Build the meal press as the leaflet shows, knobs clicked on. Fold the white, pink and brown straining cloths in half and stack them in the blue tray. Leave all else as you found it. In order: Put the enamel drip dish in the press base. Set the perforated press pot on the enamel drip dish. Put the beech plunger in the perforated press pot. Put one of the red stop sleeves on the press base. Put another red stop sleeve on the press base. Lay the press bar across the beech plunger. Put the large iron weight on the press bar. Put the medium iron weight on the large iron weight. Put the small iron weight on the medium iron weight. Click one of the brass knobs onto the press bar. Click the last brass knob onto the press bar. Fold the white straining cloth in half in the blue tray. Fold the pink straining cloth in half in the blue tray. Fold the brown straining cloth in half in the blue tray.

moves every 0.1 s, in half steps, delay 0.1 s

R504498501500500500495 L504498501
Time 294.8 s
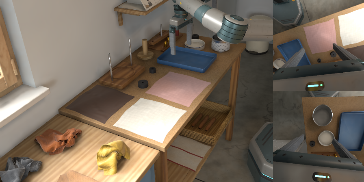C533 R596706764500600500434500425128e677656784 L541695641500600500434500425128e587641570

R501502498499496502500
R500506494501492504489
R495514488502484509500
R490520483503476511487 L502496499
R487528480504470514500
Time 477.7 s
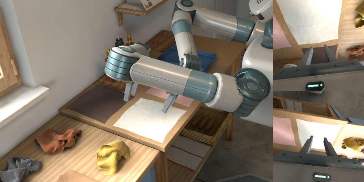C533 R517726559465591522447500415048e545641626 L474726585474595516447500415050e480633496

R498522491 L498522493
R498540493 L497540495
R500552500500502500500 L499554502
R502566501 L499566504500502500500
R501570498 L498572501e487544515
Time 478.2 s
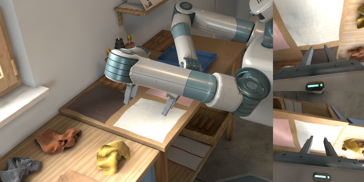C533 R516731558465591522447500415048e544644624 L474732585474595516447500415050e479636496

R501568496 L498568499
R501560496 L499562498
R502548499 L500548500
R502534499498500499500 L501536502
R502522499 L501520502
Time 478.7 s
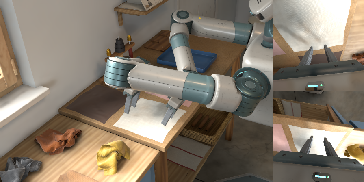C533 R516744558465591522446500416048e541653622 L473745585474595516446500416050e477644499

R502510499 L502510501
hold
hold
hold
R506500508 L505500505
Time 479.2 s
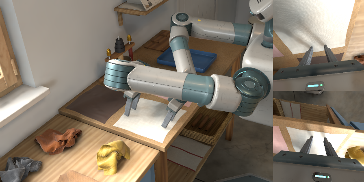C533 R516747558466591521446500416048e541655622 L473748585474595517446500416050e476646499

R511502513502500501500 L508502509
R511502513 L508500509500498500500
L507500506
hold
hold
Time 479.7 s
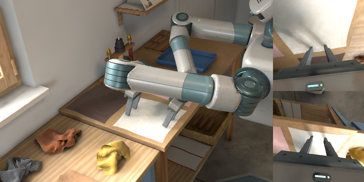C533 R517747559466591522446500416048e541655623 L474748586474595516447500415050e476646501

hold
R501500502
R501502502 L502502501
R502504501
R502504501
R502504501 L502504501
R502506501
hold
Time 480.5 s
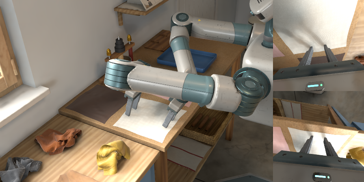C533 R517748560465591522446500416048e541655623 L474748586474595516447500415050e476646501

R502504501
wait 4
R502502501
hold
R502504501500498500495 L504504501499500502492
hold
L502502501
hold
R502502501500500500493 L502504499498500499495
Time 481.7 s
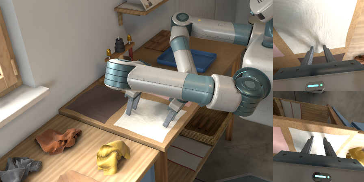C533 R517748560465591522447500415043e541655623 L474748586473595517447500415042e476646501

hold
hold
R502504501
R502504501501500498493 L502504499500500500493
hold
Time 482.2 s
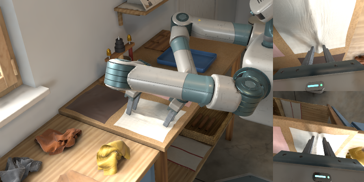C533 R517748560465591522447500415037e541655623 L474748586474595516447500415037e476646501

hold
hold
R504502501500500500495 L501504498498500499494
hold
R503504503
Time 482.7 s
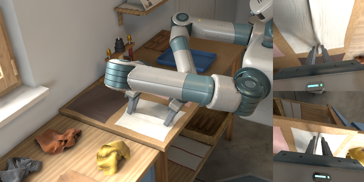C533 R517748559465591522447500415025e541655623 L474748586474595517447500415025e476646501

hold
R503504503500500500493 L501504498499500502494
hold
hold
hold
